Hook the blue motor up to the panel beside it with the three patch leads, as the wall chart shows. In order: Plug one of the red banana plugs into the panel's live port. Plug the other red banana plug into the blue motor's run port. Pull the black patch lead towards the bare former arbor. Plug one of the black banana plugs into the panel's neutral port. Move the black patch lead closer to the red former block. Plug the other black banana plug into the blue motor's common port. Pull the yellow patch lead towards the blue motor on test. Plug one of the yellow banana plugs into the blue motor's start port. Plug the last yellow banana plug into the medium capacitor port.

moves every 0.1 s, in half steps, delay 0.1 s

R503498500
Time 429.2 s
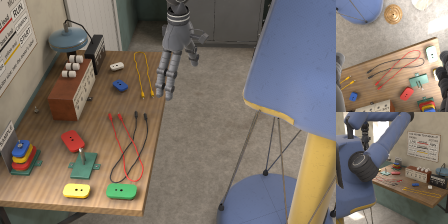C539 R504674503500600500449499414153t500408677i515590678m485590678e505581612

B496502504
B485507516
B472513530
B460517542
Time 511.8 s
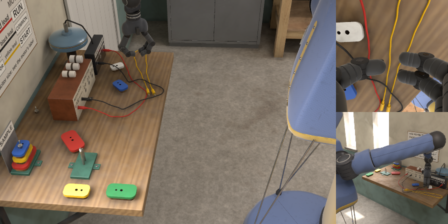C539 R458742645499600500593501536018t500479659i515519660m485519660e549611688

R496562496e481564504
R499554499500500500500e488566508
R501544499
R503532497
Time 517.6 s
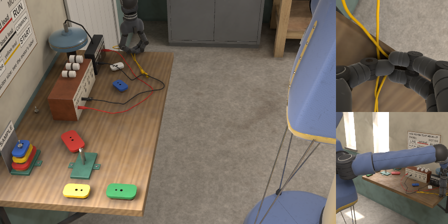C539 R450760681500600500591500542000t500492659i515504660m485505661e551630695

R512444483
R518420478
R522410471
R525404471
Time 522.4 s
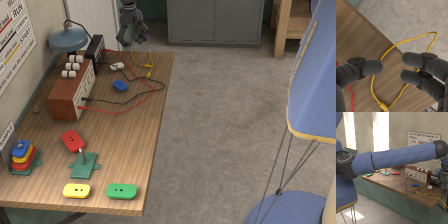C539 R450749681500600500583500556027t500475658i515523660m485524660e553624695

hold
hold
R509482483500492500500t500503500i500498500m500497500
R517466465500482500500t500503499i500497499m500497499
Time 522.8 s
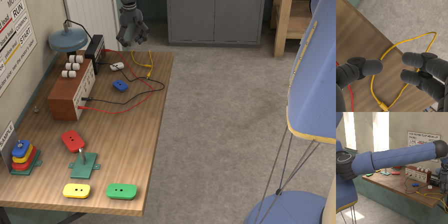C539 R451749681500600500583500556027t500475658i515523660m485524660e553624695

R526462446500466500500t500502500i500498500m500497500
R535470432500452500500t500503498i500496498m500497498
R537480425500448500500t500500501i500499500m500499500
R538488421500450500500t500502499i500497499m500497499e500480494
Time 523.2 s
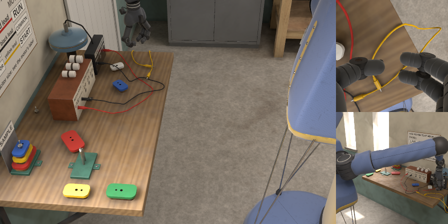C539 R457742669500600500563500578020t500478657i515520659m485521659e556618696

R538492421499450499500t500499501i500501501m500501501e499478493
R537492425499454499500e496486493
R530496442499472499500e495496494
R521502461e494504497
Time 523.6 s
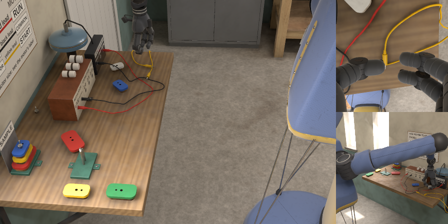C539 R465741653500600501532499595020t500478658i515520660m485521660e557612695

R509502481e497506500
hold
hold
hold
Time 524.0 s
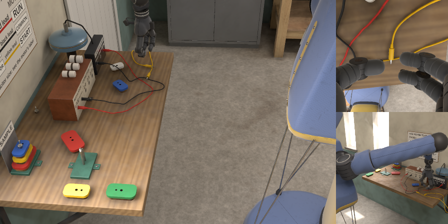C539 R466742649500600500531500595021t500478658i515520660m485521660e556612694

hold
hold
R496524498
R489550500
R489562500
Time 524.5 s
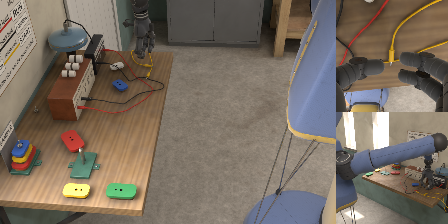C539 R466746649500600500531500595021t500478658i515520660m485521660e555613694

R493558498
R497544497
R501530499
R501520499
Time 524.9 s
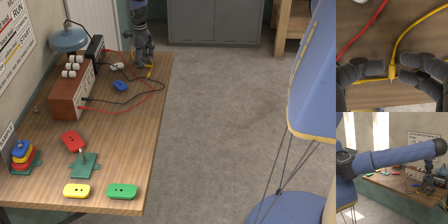C539 R464758650501600500531500595021t500478658i515520660m485521660e551621693

R503516497
hold
R504500496
R507500496
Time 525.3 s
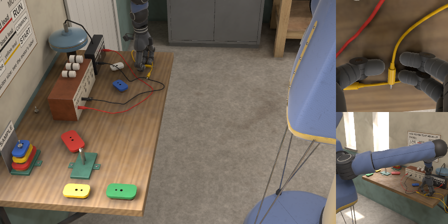C539 R464761650500600500531500595021t500478658i515520660m485521660e551623693

R507498496i500501501
R507500496500502500500
R507500496t500500501
R507500496500500500500i500502501
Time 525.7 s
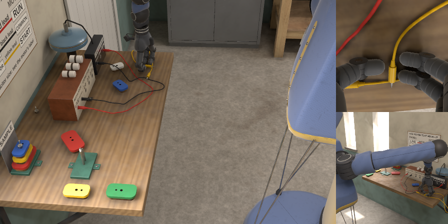C539 R465761649500600500532500595021t500478658i515520660m485521660e551623693

Re499498499
hold
hold
Rt500504500i500497501m500496500
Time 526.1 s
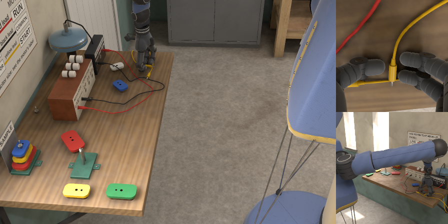C539 R465761649500600500532500595021t500478658i515521660m485521660e551622693

Ri500496500m500495500
Rt500504500
Rt500503500i500495500m500495500
R500500497t500503501m500496501
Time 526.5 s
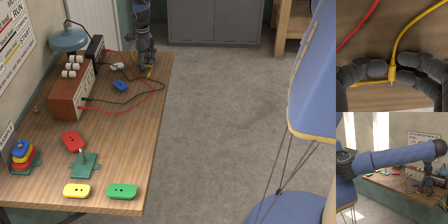C539 R466761649500600500532500595013t500482658i515517659m485517660e551622693

Ri500496501m500496501
Rt500503500i500496500m500495500
Rt500499500i500496500m500498500
Ri500495500m500501500
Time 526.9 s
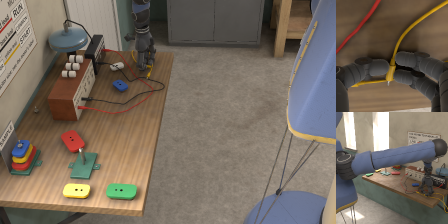C539 R465761649500600500532500595006t500484659i515513660m485513660e551622693

Rm500501500
Ri500495500
Ri500495500
Rt500504499i500498499m500497499
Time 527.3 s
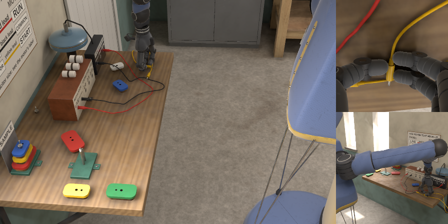C539 R465761649500600500532500595006t500483658i515510660m485513660e551622693

Rt500510495i500494496m500492496
Rt500516491i500489493m500487493
Rt500517490i500487493m500486493
hold
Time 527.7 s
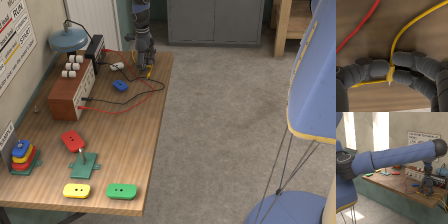C539 R465761649500600500532500595003t500486657i515509659m485512659e551622693

Ri500487493
hold
R501492499t500513493i500489494m500488494
R503484497t500511494i500491495m500490495
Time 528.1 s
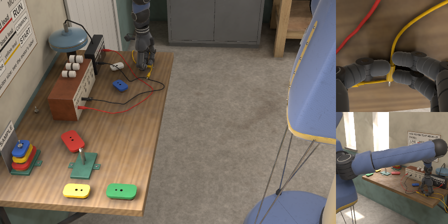C539 R465761649500600500532500595002t500486657i515509659m485512660e551622693

R503472497t500510495i500491496m500491496
R501462499t500507497i500493497m500493497
R500452497t500505498i500495498m500495498
R500450497
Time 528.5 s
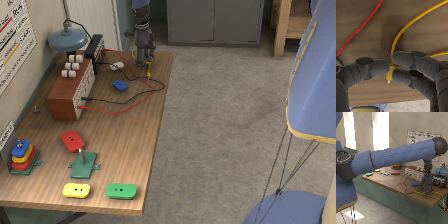C539 R466755649500600500532500595003t500486658i515509660m485511660e553620694

R501466499t500503498i500497498m500497498
hold
hold
Ri500496498m500497499
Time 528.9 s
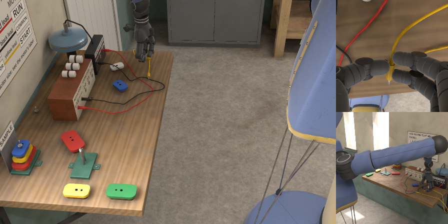C539 R465749649500600500532500595003t500485659i515510661m485511660e554616694

hold
R500496497500504500500
R497488497500522500500
R493480498500544500500
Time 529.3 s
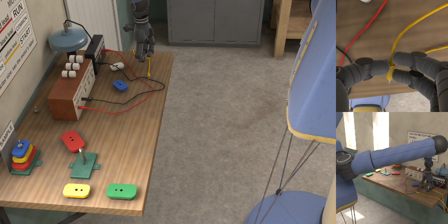C539 R465749649500600500535500594003t500485659i515510661m485511660e554617694

R489476500501566499500
R487478501501582499500e494514500
R484480501501586499500e494514500
R484482501501586499500e494516500
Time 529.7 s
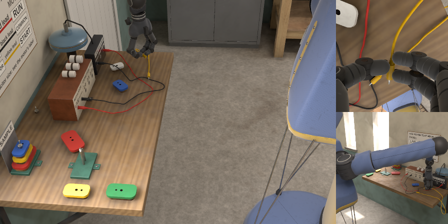C539 R462745650500600500578500563003t500485659i515509661m485511660e554618694

R482484501500588500500e490522498
R480484502500588500500e490522498
R479488501501586499500
R479490501501586499500e485520492
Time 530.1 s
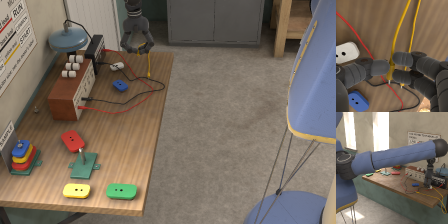C539 R458742650500600499600500501003t500485659i515509661m485511660e553621694

R477492502503588500500e485498487
R477494502501588501500e485498487
R476494501501586501500e483518491
R474496502500586500500e479512487
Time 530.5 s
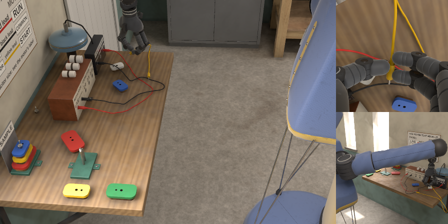C539 R453741651499600499579500438003t500485659i515509661m485511660e550622692

R474498502500588500500e477500481
R474498502501588501500e482510487
R469502502501584501500e478522485
R460508504501576501500e464510470
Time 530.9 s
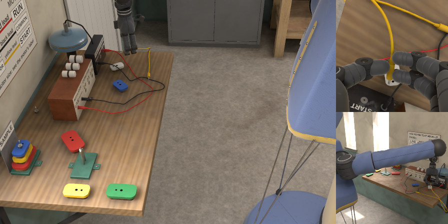C539 R446741652498600499523500403003t500485659i515509660m485511660e547623690

R440520506501546501500e448508453
R423530509e437526444
R436530508e446532451
R460518504501500501500
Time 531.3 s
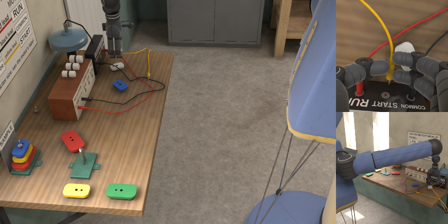C539 R432747654499600500495500400003t500485659i515509660m485511660e537626681

R483504502
hold
hold
hold
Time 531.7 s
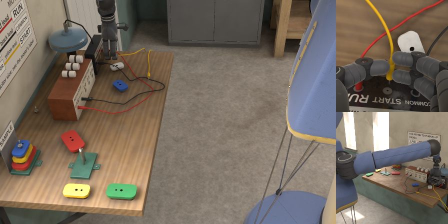C539 R429748655498600500495500400003t500485659i515509660m485511660e533628677

hold
hold
R492500500500502503500t500505498i500496498m500496498
R482500501500506503500
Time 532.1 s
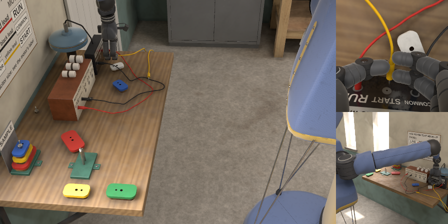C539 R428749655498600500495500400003t500485659i515509660m485511660e533628677

R482500501t500506497i500495497m500495497
R486500500
R492502500
R494502500t500507496i500494497m500494497
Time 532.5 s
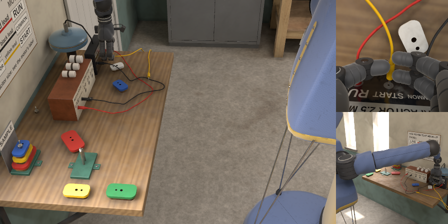C539 R424750655497600500493500400003t500485659i515509660m485511660e531630674

R496500498
R496498498t500508495i500493496m500493496
R494498497
R493498498
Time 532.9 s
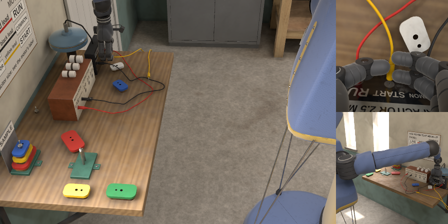C539 R423750656497600500492500400002t500485659i515508660m485511660e530631673

Rt500510494i500492496m500492496
hold
hold
Rt500511494i500491495m500491496
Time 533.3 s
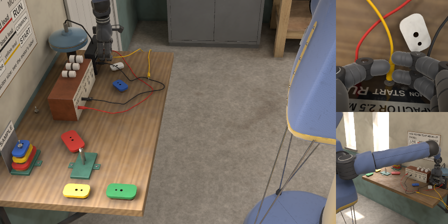C539 R422751656497600500492500400002t500485659i515508660m485511660e529631673

hold
R496494498500500497500t500512493m500490495
R493494498499500493500
R489496497t500513492i500490494m500489494
R485496498
